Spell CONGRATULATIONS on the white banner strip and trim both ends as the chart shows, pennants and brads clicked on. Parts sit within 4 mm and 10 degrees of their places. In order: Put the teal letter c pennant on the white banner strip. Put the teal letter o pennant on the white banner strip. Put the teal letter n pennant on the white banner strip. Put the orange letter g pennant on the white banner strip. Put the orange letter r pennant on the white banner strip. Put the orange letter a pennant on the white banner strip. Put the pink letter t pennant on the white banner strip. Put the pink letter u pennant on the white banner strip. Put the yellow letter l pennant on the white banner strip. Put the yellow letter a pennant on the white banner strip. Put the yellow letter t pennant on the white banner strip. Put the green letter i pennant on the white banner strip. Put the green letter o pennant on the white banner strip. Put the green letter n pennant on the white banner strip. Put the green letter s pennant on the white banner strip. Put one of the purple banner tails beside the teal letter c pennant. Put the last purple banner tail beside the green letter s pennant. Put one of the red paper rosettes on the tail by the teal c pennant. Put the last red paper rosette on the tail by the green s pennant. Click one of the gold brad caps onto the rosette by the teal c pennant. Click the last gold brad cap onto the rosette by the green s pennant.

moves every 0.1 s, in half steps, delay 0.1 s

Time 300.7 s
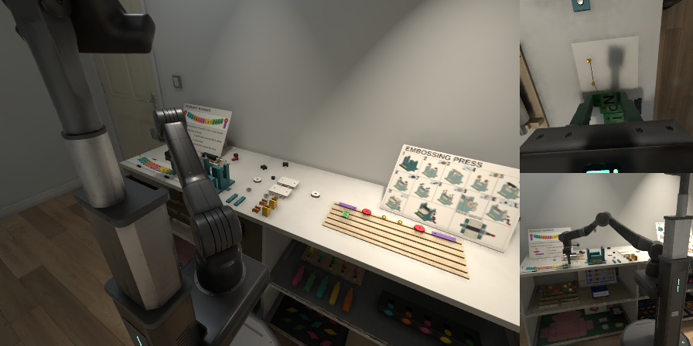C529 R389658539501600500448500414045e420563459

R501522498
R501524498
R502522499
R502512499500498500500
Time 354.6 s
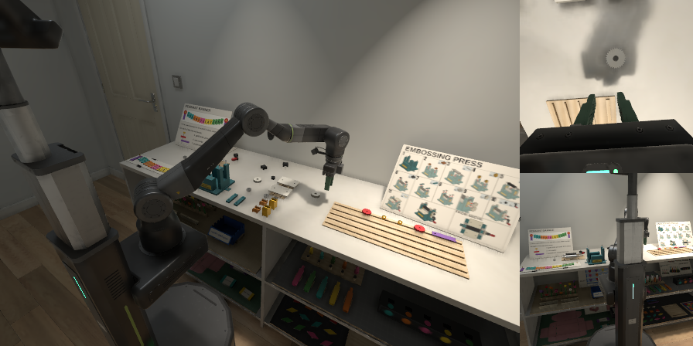C529 R581643478500600500550500587036e492558456

B500436501
B500433501
B500431500
B500430500
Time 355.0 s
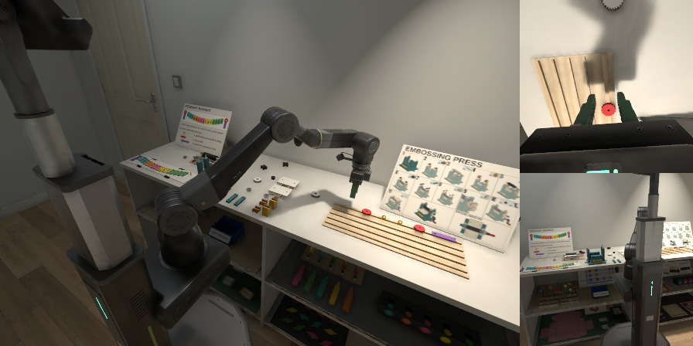C529 R605643464500600500550500587036e516558442

B501430501
B501430501
B500432500
B500434500
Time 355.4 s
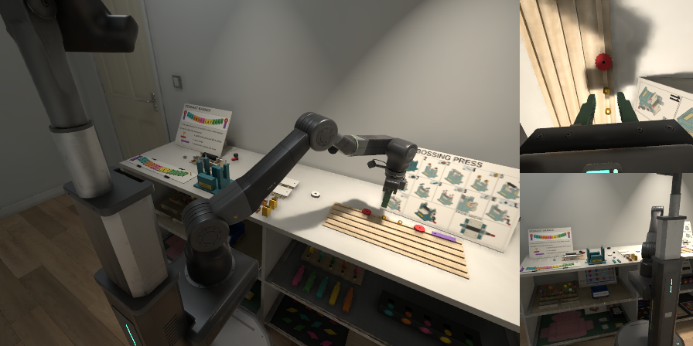C529 R632643449500600500550500587036e542558427

B500438501
B500442501
B500448500
B500453500
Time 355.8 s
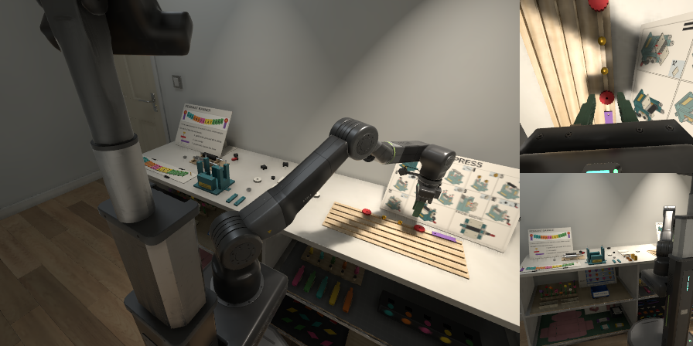C529 R655643436500600500550500587036e566558413

B500460500
B500467501
B500474500
B500481500
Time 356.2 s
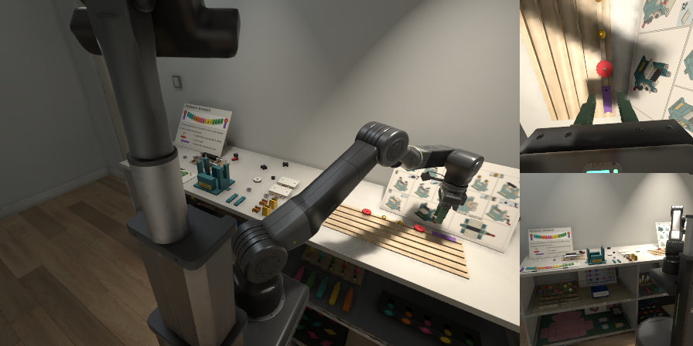C529 R669643428500600500550500587036e581558404

B500489500
hold
hold
hold
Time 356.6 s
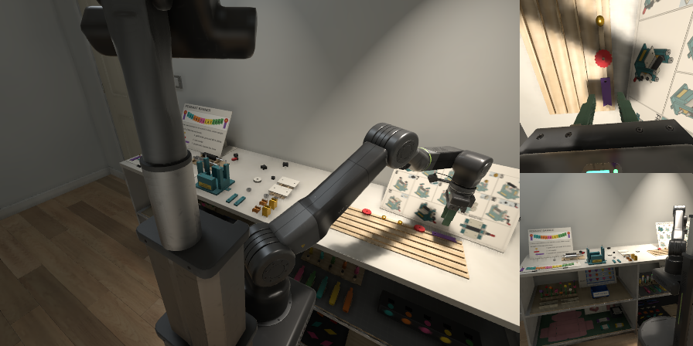C529 R672643426500600500550500587036e586558401

hold
R499516498
R499534498
R501556496
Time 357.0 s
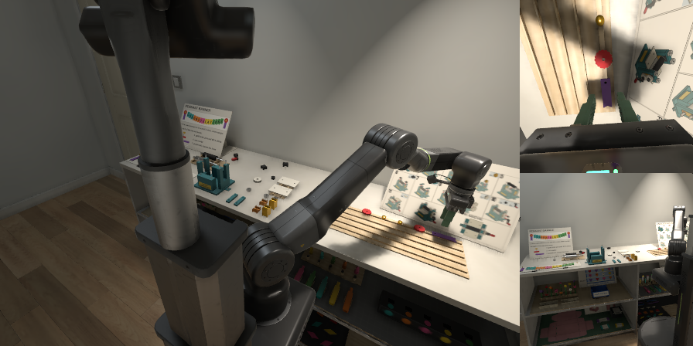C529 R672645426500600500550500587036e586559402

R502566494500502500500
R499556496
R499538498
R498516499
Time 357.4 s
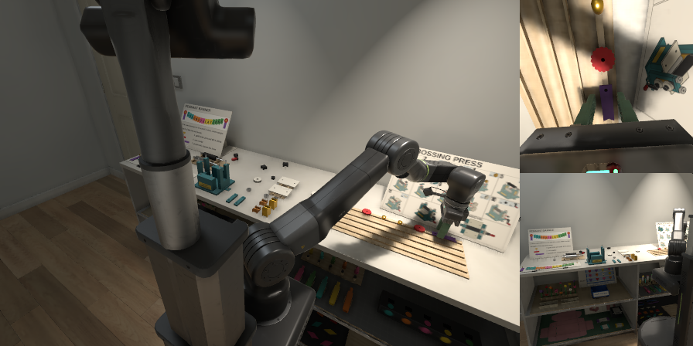C529 R673658425499600500550501586036e590564403

hold
hold
R498498499500500500464
hold
hold
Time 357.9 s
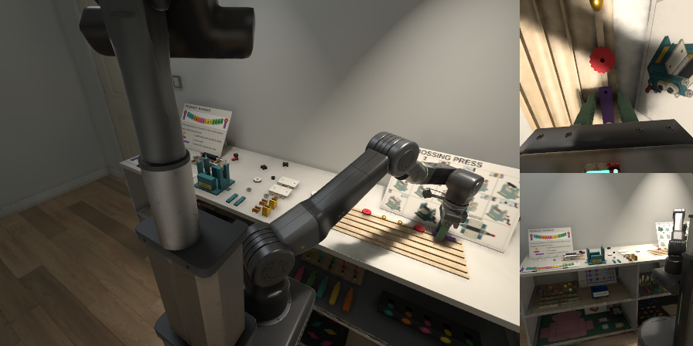C529 R673659425499600500550500586036e590565403

hold
hold
hold
R496494499
R496476499
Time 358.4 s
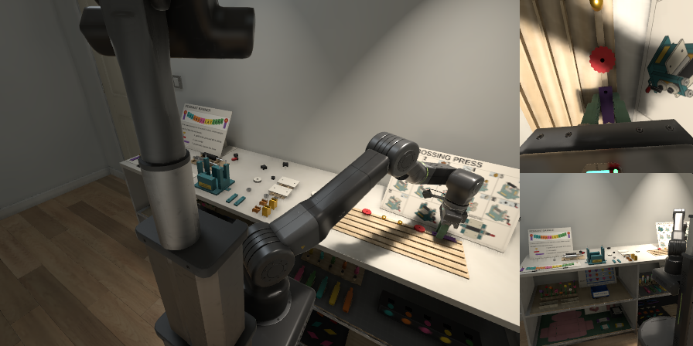C529 R673659425499600500550500586021e590565403

R498458499
R498450499
R498454499
R498470499
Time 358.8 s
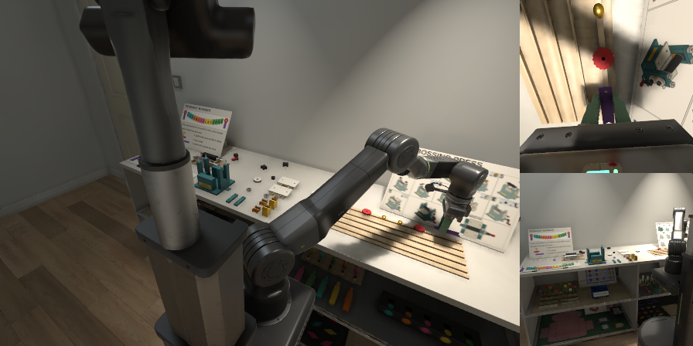C529 R673651425500600500550500586021e589562402

hold
hold
hold
B500504500
B500515500
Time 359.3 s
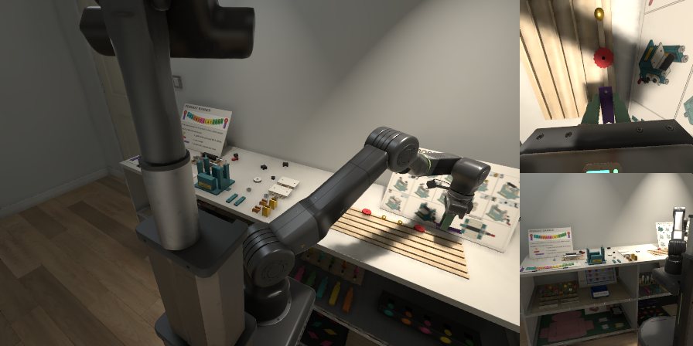C529 R673649425499600500550500586021e588561402

B500531500
B500544500
B500552500
R498498499501500498500 B500554500
